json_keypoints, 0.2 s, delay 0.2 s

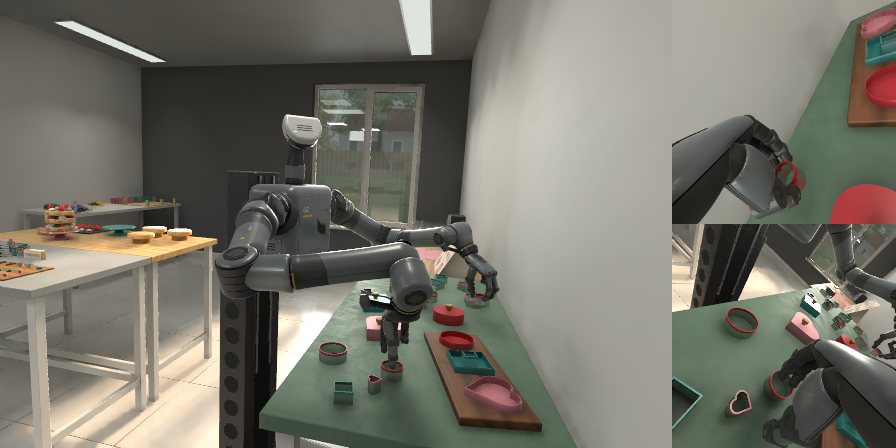R 484 -309 85, 0 0 -100, -38 92 0, 53, tips 16 11 124, 27 81 125, 6 82 124, -13 40 66. L 640 221 104, 1 0 -100, -91 42 -1, 27, tips 17 -24 123, 25 -68 124, 6 -67 124, -13 -40 60. Base. Camera 691 -1133 481, -39 91 -13, 92 40 5
{"right": {"points": [483.7, -309.2, 205.3, 498.0, -343.2, 85.4, 470.0, -275.3, 85.3], "thumb": [16.4, 11.5, 123.6], "index": [26.7, 81.2, 124.6], "middle": [5.6, 81.6, 124.4], "ring": [-13.1, 40.2, 66.3]}, "left": {"points": [637.9, 220.8, 224.1, 618.3, 231.0, 103.8, 660.9, 211.0, 104.4], "thumb": [17.1, -24.2, 123.3], "index": [25.4, -68.0, 124.4], "middle": [5.6, -67.5, 124.3], "ring": [-13.2, -40.2, 59.8]}, "base": [0.0, 0.0, 0.000]}

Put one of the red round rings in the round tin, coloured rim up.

{"right": {"points": [414.5, -385.2, 192.6, 428.9, -418.6, 72.5, 400.2, -351.4, 72.6], "thumb": [16.6, 11.5, 123.6], "index": [26.7, 81.1, 124.6], "middle": [5.6, 80.9, 124.4], "ring": [-13.3, 40.3, 65.7]}, "left": {"points": [615.0, 99.8, 223.6, 602.6, 109.0, 103.5, 628.7, 90.2, 103.7], "thumb": [17.1, -32.1, 122.3], "index": [25.4, -64.0, 123.4], "middle": [5.6, -63.5, 123.3], "ring": [-13.2, -41.2, 57.8]}}
